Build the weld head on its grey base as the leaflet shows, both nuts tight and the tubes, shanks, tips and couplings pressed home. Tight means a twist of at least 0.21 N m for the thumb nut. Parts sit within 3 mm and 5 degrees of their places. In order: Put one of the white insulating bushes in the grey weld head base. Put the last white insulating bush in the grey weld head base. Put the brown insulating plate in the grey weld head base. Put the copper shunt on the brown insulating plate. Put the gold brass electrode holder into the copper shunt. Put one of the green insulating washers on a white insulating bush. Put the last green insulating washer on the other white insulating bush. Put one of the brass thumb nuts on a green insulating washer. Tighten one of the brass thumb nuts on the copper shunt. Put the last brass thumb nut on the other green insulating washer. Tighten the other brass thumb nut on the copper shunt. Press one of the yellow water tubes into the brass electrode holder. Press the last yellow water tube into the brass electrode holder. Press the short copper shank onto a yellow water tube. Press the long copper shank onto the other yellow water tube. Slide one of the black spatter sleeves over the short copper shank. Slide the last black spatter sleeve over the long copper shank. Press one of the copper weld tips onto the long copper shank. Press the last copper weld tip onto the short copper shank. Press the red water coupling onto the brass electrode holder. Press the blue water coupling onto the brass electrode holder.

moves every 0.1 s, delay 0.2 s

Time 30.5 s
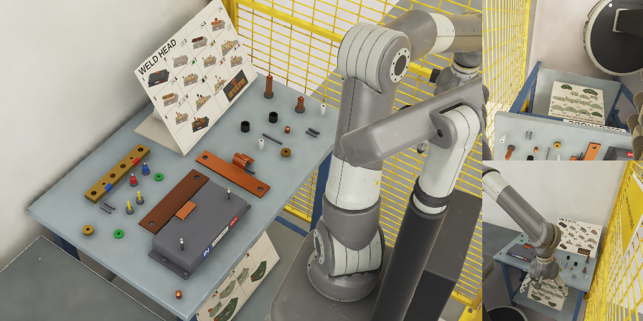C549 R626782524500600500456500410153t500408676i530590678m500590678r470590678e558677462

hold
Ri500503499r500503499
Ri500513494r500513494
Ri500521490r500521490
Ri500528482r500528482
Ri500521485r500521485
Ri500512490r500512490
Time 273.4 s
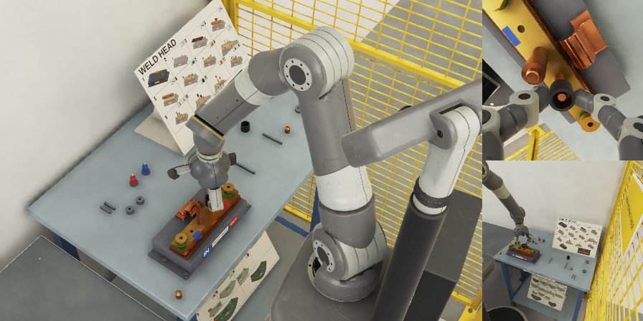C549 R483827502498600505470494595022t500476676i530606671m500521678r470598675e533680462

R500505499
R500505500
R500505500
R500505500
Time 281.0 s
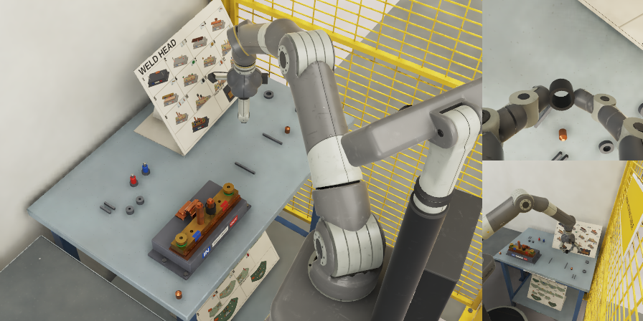C549 R503831588500600506499494600022t500475675i530608670m500520678r470605672e535712505

R491468464499484500500r500495502
R489472460499482499500r500495502
R488475457499481499500r500495502
R487478456499481500500
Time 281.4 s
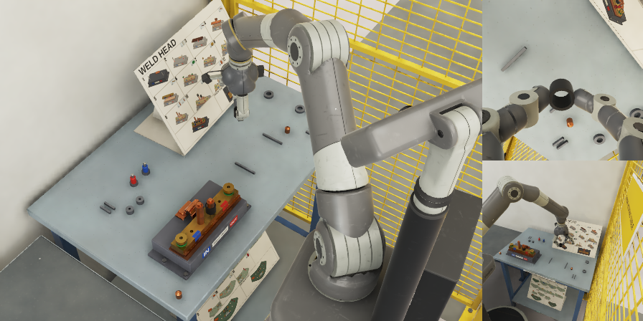C549 R499817572499600506474494596022t500475675i530608670m500520678r470599674e539697493

R487481455499480500500
R487485454499480499500
R487487453499480499500
R487489453499479500500
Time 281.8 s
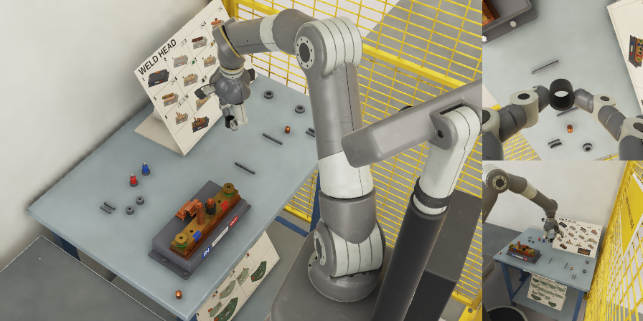C549 R493808552497600506447494584022t500475675i530608670m500520678r470596676e542687479

R487491453499479500500
R487494452498479500500
R486497451498479500500
R486499452499479500500e504491479
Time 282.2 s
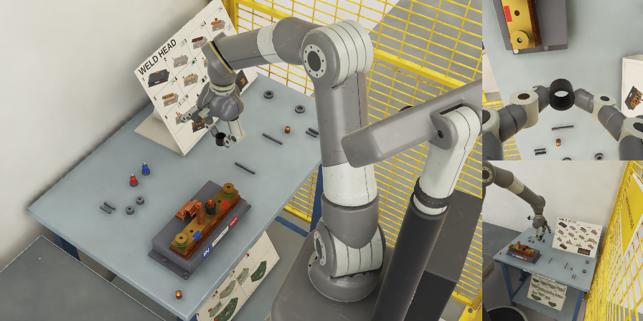C549 R487804531496600504422494563022t500475675i530608670m500520678r470596676e544680466

R487500452500479499500e503492481
R487503452499479499500e501494481
R486506453499479500500e499496483
R488509457499481500500e499497488
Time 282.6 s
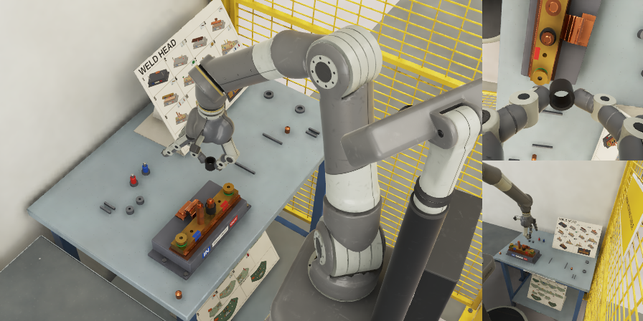C549 R481804509496600503406495534022t500475675i530608670m500520678r470596676e544676456

R490512464499484500500
R493514476499489500500
R497514490
R500511498
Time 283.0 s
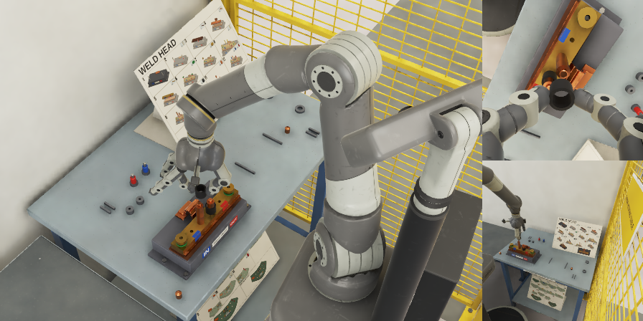C549 R476809493495600501401495510022t500475675i530608670m500520678r470596676e543676453

hold
R500501500500500501500
hold
hold
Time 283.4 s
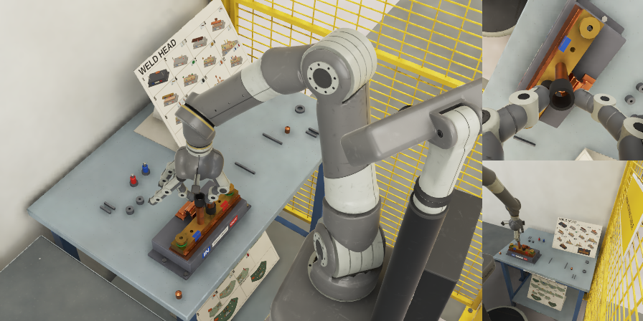C549 R476812493495600501401495509022t500475675i530608670m500520678r470596676e542676455

R499500501
R498500501
R498501501499500499500
hold
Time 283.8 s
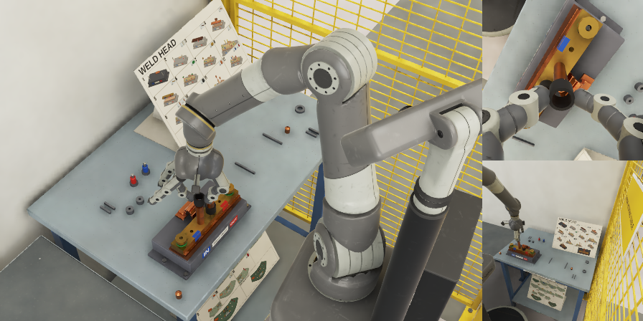C549 R476812493495600501401495509022t500475675i530608670m500520678r470596676e542676455

R500502500500500500500
R501504499
R500505499
R499506500
